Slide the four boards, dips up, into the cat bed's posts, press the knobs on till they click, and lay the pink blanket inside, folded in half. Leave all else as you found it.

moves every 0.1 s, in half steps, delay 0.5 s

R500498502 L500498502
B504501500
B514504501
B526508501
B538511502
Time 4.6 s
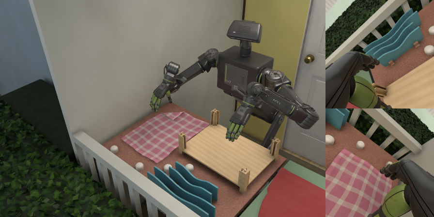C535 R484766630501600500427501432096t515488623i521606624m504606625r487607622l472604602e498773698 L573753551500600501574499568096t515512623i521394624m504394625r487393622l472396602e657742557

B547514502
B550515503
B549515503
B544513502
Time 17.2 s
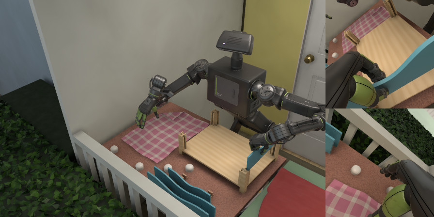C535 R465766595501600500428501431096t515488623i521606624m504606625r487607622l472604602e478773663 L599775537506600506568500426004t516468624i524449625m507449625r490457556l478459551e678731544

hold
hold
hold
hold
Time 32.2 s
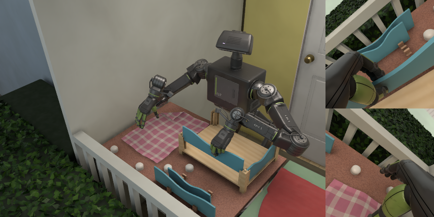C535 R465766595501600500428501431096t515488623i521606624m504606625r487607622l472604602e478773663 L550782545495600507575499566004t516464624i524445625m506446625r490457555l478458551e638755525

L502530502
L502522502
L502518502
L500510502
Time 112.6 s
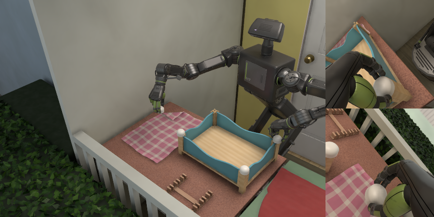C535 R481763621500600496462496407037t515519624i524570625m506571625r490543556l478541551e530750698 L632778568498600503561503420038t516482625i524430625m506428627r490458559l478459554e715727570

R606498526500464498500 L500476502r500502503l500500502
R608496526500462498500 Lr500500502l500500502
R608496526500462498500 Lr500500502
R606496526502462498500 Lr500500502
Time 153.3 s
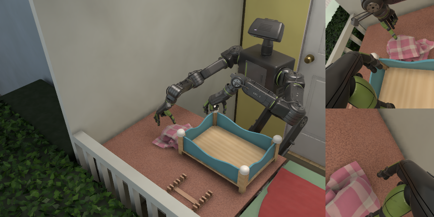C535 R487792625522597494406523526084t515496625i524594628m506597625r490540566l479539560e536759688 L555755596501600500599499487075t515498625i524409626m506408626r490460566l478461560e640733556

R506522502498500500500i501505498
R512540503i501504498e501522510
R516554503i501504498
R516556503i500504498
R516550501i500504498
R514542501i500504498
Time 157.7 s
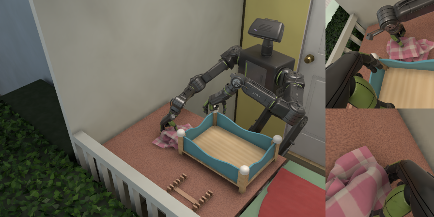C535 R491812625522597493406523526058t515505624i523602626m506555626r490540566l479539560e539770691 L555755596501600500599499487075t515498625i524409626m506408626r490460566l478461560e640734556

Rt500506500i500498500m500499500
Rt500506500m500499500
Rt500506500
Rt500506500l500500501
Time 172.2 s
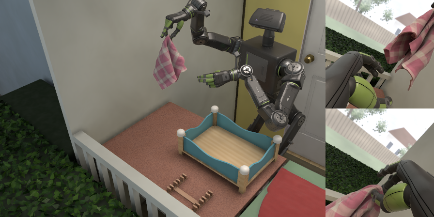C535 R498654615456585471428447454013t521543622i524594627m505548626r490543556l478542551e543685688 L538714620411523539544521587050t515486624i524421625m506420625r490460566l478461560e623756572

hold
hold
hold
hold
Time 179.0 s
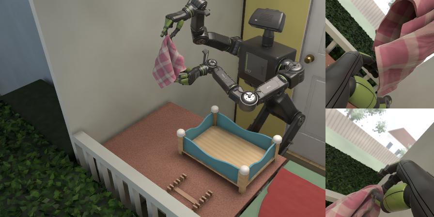C535 R498654615456585471428447455013t521543622i524594627m505548626r490543556l478542551e543685688 L503717631401507513513500599046t515484624i524423625m506423625r490460566l479461559e597741595

L504498500
hold
hold
hold
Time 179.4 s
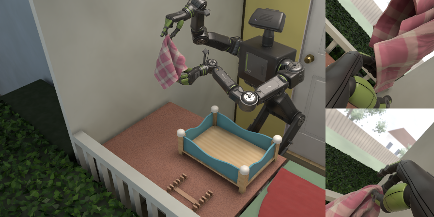C535 R498654615456585471428447455013t521543622i524594627m505548626r490543556l478542551e543685688 L503717631401507513513500599046t515484624i524423625m506423625r490460566l479461559e597741595

hold
hold
hold
hold
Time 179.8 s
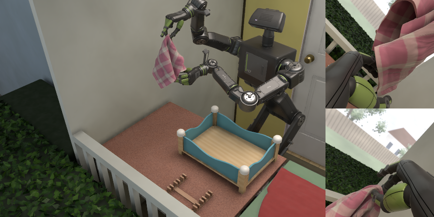C535 R498654615456585471428447455013t521543622i524594627m505548626r490543556l478542551e543685688 L504717631401507513513500599046t515484624i524423625m506423625r490460566l479461559e597741595

hold
hold
L498498502t500496500i500505500m500505500
L490498505t500495500e494488504
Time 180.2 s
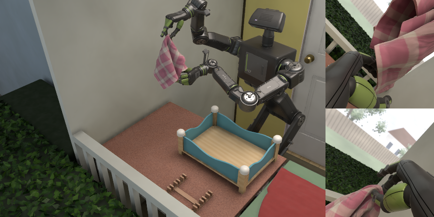C535 R498654615456585471428447455013t521543622i524594627m505548626r490543556l478542551e543685688 L504717631401507513513500599046t515484624i524423625m506423625r490460566l479461559e597741595

L486498505i500505500m500505500e494480502
L488498505t500496500i500505500m500505500e494480502
L494498504t500497500i500505500m500505500
Lt500497500i500505500m500505500
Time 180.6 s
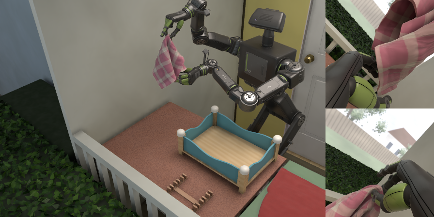C535 R498654615456585471428447455013t521543622i524594627m505548626r490543556l478542551e543685688 L503717631401507513513500599044t515483624i524424625m506424625r490460566l479461559e597741595

Lt500497500i500505500m500505500
Lt500497500i500505500m500505500
Lt500497500i500505500m500505500
Lt500496500i500505500m500505500
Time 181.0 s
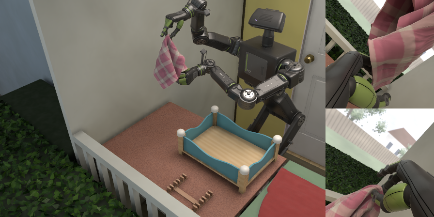C535 R498654615456585471428447455013t521543622i524594627m505548626r490543556l478542551e543686688 L500717632401507513513500599032t515478624i524431625m506431625r490460566l479461559e595737596

Lt500496500i500505500m500505500
Lt500496500i500505500m500505500
Lt500496500i500505500m500505500
Lt500496500i500505500m500505500
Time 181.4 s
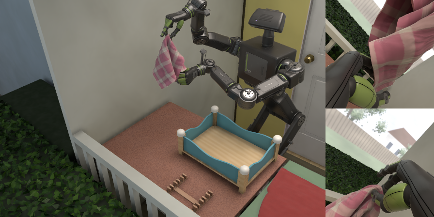C535 R498654615456585471428447455013t521543622i524594627m505548626r490543556l478542551e543685688 L500717632401507513513500599023t515474624i524437625m506437625r490460566l479461559e595737596

Lt499496500i500506500m500505500
Lt499496500i500506500m500505500
Lt500496500i500506499m500505500
Lt500495500i500506498m500505499
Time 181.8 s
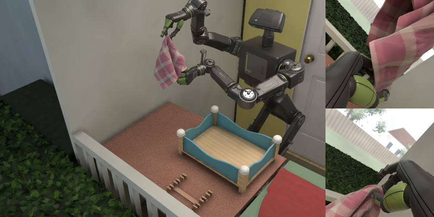C535 R498654615456585471428447455013t521543622i524594627m505548626r490543556l478542551e543685688 L500717632401507513513500599012t516470624i524443626m506443625r490460566l479461559e595737596

Lt500495500m500505500
Lt500494499
Lt501493498i498502499m500503498
Lt501485495i497505498m499507495r500499498l500500498
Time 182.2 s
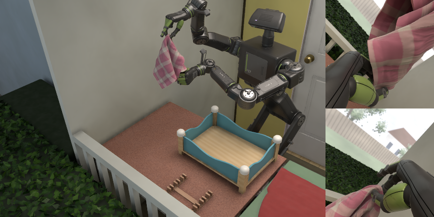C535 R498654615456585471428447455013t521543622i524594627m505548626r490543556l478542551e543685688 L500717632401507513513500599001t515465624i524450626m506449626r490460566l479461559e595737596

Lt502478492i496509497m498511494r500500497l501500497
Lt503477491i497510496m498512493r500500497
Lr500500497l501499497
Li497510496r500500497
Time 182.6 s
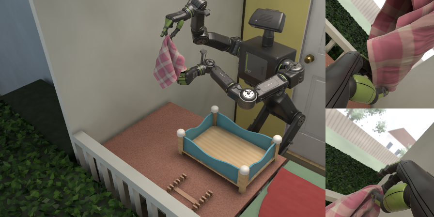C535 R498654615456585471428447455013t521543622i524594627m505548626r490543556l478542551e543685688 L500717632401507513513500599000t515465625i525451625m507451627r490460566l479461559e595737596

Lr500500497l500500498
Lt502477492m497511494r500500497l500500498
R502498502 L512492495494500498500l500500498e503488490
R496502504 L525482490488500497500r500499497l500499498e510474473
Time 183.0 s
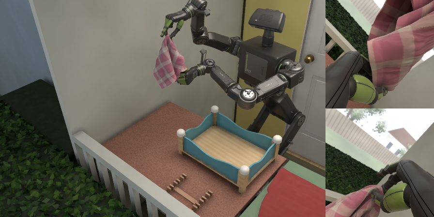C535 R498654615456585471428447455013t521543622i524594627m505548626r490543556l478542551e543685688 L500717632401507513513500599000t515464625i525452625m507452626r490460562l479461556e595737596

R491508509 L541470483479500494500m500511494e515464463
R485512513 L552462478471500490500l500499499
R479514516 L558456473467500489500r499499499l500499499
R475518518 L558452473465498489500i495511495
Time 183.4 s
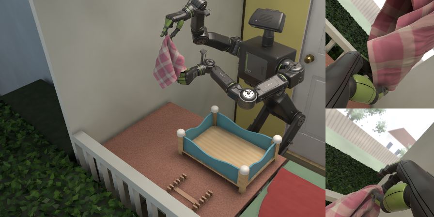C535 R498654616456585471428447455013t521543622i524594627m505548626r490543556l478542551e543685688 L501717632401508512513501599000t515463625i525451625m505452626r491460559l479460553e596736595

R475520520 L552446472465498489500t501477491r499499499l500499499e527448462
R474522522 L544440472467500489500r500498499e531442461
R478524522 L532442475469500486500i497513495e530446468
R482526521 L520448478469502482500e526446478
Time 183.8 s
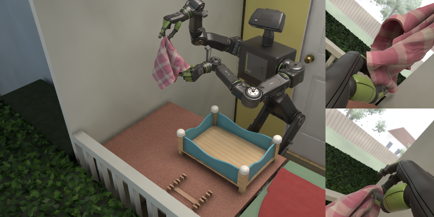C535 R494657618456585471428447455013t521543622i524594627m505548626r490543556l478542551e540688690 L511710627402517510514519597000t516463625i525451625m508452626r490459557l478459552e600728586

R485526519500496500500 L511450481468502480500e523444486
R487526519502492498500 L506444479468502480500
R491528519504488496500 L503442482470502480500
R493528517504482496500 L498438480468502480500
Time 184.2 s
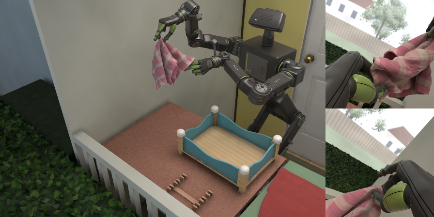C535 R488662622456585471428447455013t521543622i524594627m505548626r490543556l478542551e536694695 L520699621404528504516542589000t516463625i524450626m508452626r490457556l478458551e606717578

R497528516504480498500 L496436478468502480500
R499530516504480496500 L496434478468502478500e522444504
R503530516504480496500 L498434478468502478500e521444508
R503530516504480496500 L498436478468502480500e519450511
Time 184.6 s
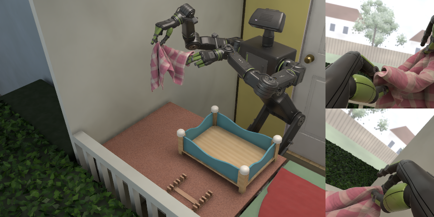C535 R484668626459586470430449450013t521543622i524594627m505547626r490543556l478542551e532699699 L521688617409542498525558577000t517463625i526451625m508452626r490457556l478458551e611705576

R505532514504480496500 L496436478468502480500e515454515
R505534514504480496500 L496438480468502480500e512456519
R505532514504480496500 L496438480468502480500
R505528514504482496500 L496438478468502480500
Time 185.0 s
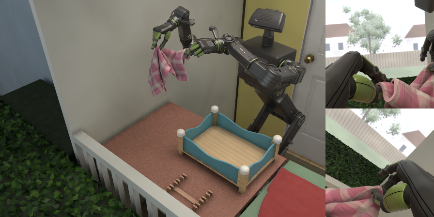C535 R484675629466588466437452439013t521543622i524594627m505547626r490543556l478542551e529706704 L520676612417554488537570561000t517463625i526451625m508452626r490457556l478458551e615693577

R507522510504486498500 L498444480473502482500
R505516508504490498500 L501456486477502486500e508468523
R504508504502494498500 L501472490485500493500e509476515
L504486496494500498500
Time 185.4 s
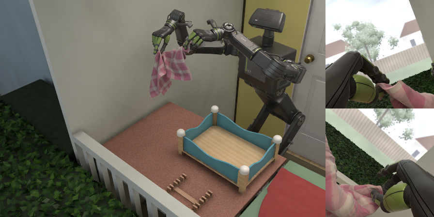C535 R484683632474589464445455429012t521543622i524594627m505547626r490543556l478542551e527712708 L518663607426562475549576543000t517463625i526451625m508452626r490457556l478458551e618683581

hold
hold
R504498500
hold
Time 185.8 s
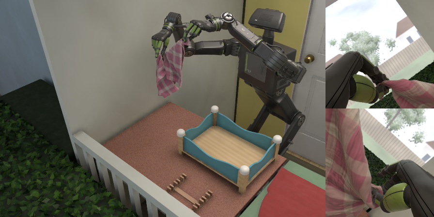C535 R485687634478591464451458424012t521543622i524594627m505547626r490543556l478542551e526715710 L517654603432565465558576530000t517463625i526451625m508452626r490457556l478458551e620676586

hold
hold
hold
hold
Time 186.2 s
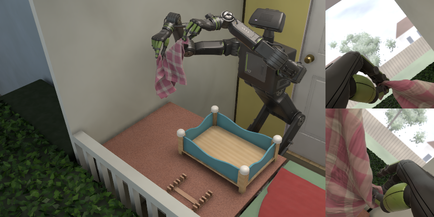C535 R485687634479591464451458424012t521543622i524594627m505547626r490543556l478542551e526715710 L517654603432565465558576529000t517463625i526451625m508452626r490457556l478458551e620676586

hold
hold
hold
hold
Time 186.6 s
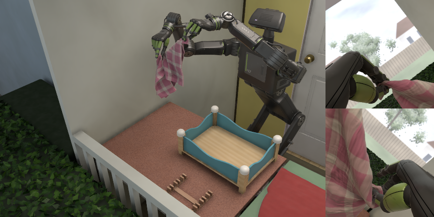C535 R485687634479591464451458424012t521543622i524594627m505547626r490543556l478542551e526715710 L517654603432565465558576529000t517463625i526451625m508452626r490457556l478458551e620676586

hold
R506500498500498500500
R511508489500494500500
R519520480502490500500
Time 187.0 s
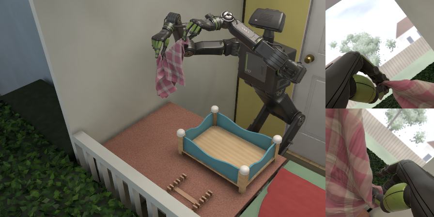C535 R485687634479591464451458424012t521543622i524594627m505547626r490543556l478542551e526715710 L517654603432565465558576529000t517463625i526451625m508452626r490457556l478458551e620676586

R526528472502488500500
R530534470502486500500
R532536467502484500500
R532536467502482500500e499518492
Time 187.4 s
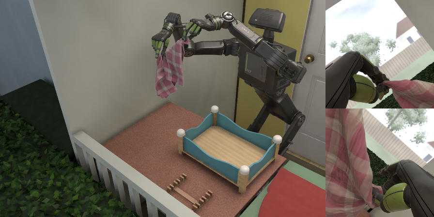C535 R485688633479591463452458423012t521543622i524594627m505547626r490543556l478542551e526715710 L517654603432565465558576529000t517463625i526451625m508452626r490457556l478458551e620676586

R533536465504482500500e501522488
R532536467504484500500e503522486
R528532470502486498500
R522524476502488498500
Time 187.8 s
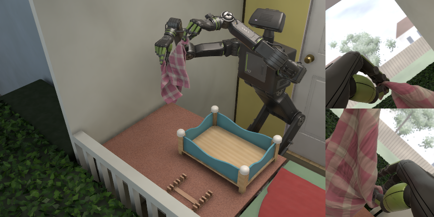C535 R491695627483591463460459418012t522543621i524594627m505546626r490543556l478542551e526721708 L517654603432565465558576529000t517463625i526451625m508452626r490457556l478458551e620676586

R515512487
hold
hold
hold
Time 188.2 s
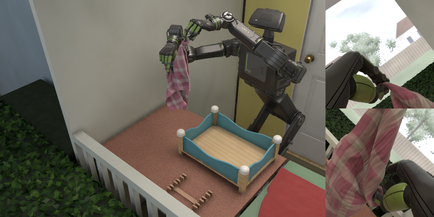C535 R497703620488592463470461413011t522544621i524594627m505546625r490543556l478542551e526725705 L517654603432565465558576529000t517463625i526451625m508452626r490457556l478458551e620676586

hold
R502500500m500493495
R502502502t494497500i500497500m501503498r500499502l500499501
R505500508t493480503i500492499m501522501r500499503l501498505
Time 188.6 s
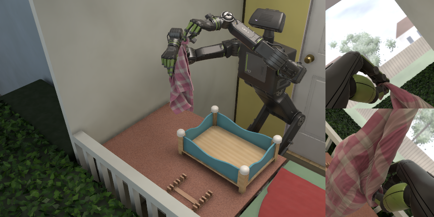C535 R499705618490592463472462412011t522544621i524594627m505546625r490543556l478542551e527726704 L517654603432565465558576529000t517463625i526451625m508452626r490457556l478458551e620676586

R506496520t493468504i500490498m500531501r500498508l501498507
R507492540t492466504i500493498m500529501r500499505l501499506
R509490558t495476501m500522499
R513490565t499492499m500509499r500500502l500500502
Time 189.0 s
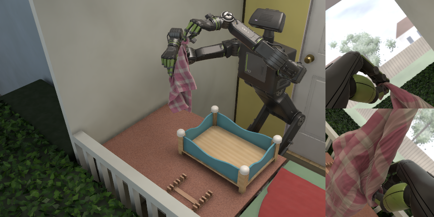C535 R498705618490592463472462412011t523544621i524593627m506547625r490543556l478541551e527726705 L517654603432565465558576529000t517463625i526451625m508452626r490457556l478458551e620676586

R515494565t500500499m500503500
R512500551493500490500t501503500r500500502
R511504535484502479500r500500502l500500501
R510510527480504471500m500499500
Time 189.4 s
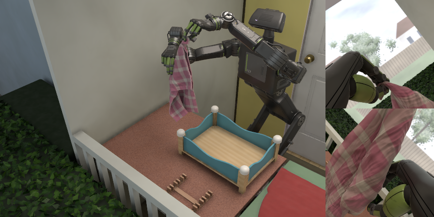C535 R499704626490592463472462412055t515511625i523583625m506580625r490541563l479539558e526727710 L518654603432565465558576529000t517463625i526451625m508452626r490457556l478458551e620676586

R512514527480504469500r500499501
R514516529478504470500
R518518529478504470500
R518518529477504468500
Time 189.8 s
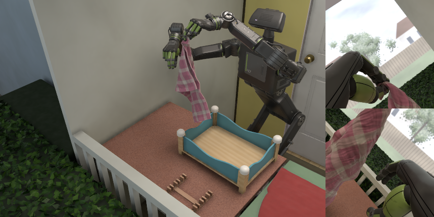C535 R501705637496590458469459415057t515511624i523583625m506583625r490541565l479539559e525733719 L518654603432565465558576529000t517463625i526451625m508452626r490457556l478458551e620676586

R518518527477502468500
R516518527480502469500
R514516523482502473500
R511512517484502479500
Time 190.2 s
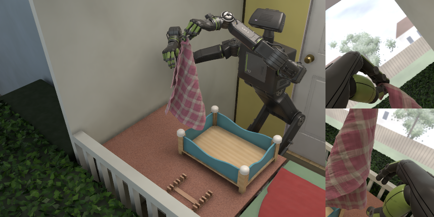C535 R504708643514581443456454423056t515511624i523583625m506582625r490540566l478539560e527743726 L517654603432565465558576529000t517463625i526451625m508452626r490457556l478458551e620676586

R511508511489502487500
R508504505
R504500502500500498500
hold
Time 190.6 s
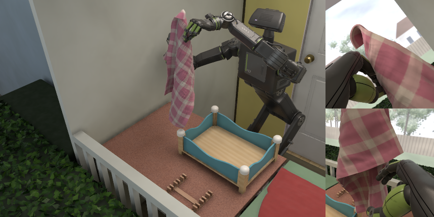C535 R507712648529566431444454432056t515511624i523583625m506582625r490540566l478539560e532755732 L517654603432565465558576529000t517463625i526451625m508452626r490457556l478458551e620676586

hold
hold
hold
R506498498
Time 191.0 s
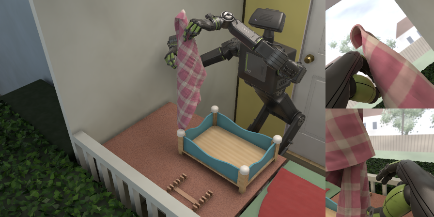C535 R508713650533560427440454435056t515511624i523583625m506582625r490540566l478539560e534758734 L517654603432565465558576529000t517463625i526451625m508452626r490457556l478458551e620676586

hold
hold
hold
hold
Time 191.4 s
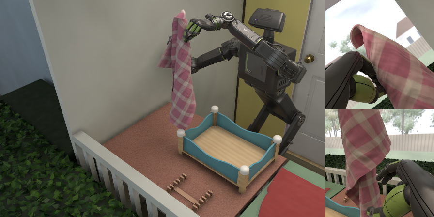C535 R508713650533561428440454434056t515511624i523583625m506582625r490540566l478539560e534758734 L517654603432565465558576529000t517463625i526451625m508452626r490457556l478458551e620676586

hold
hold
hold
hold
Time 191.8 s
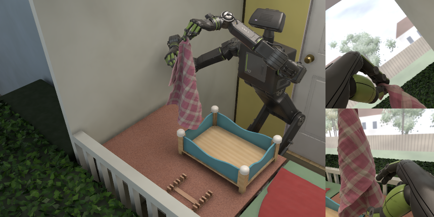C535 R509713650533561428440454434056t515511624i523583625m506582625r490540566l478539560e534758734 L517654603432565465558576529000t517463625i526451625m508452626r490457556l478458551e620676586

hold
hold
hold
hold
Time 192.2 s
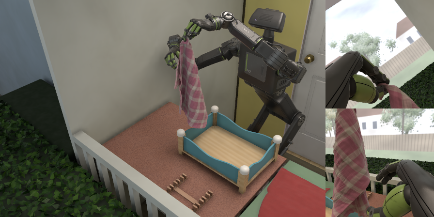C535 R509713650533561428440454434056t515511624i523583625m506582625r490540566l478539560e534758734 L517654603432565465558576529000t517463625i526451625m508452626r490457556l478458551e620676586

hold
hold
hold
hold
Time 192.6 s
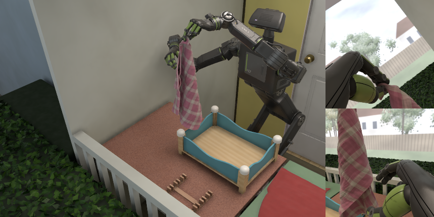C535 R509713650533561428440454434056t515511624i523583625m506582625r490540566l478539560e534758734 L517654603432565465558576529000t517463625i526451625m508452626r490457556l478458551e620676586

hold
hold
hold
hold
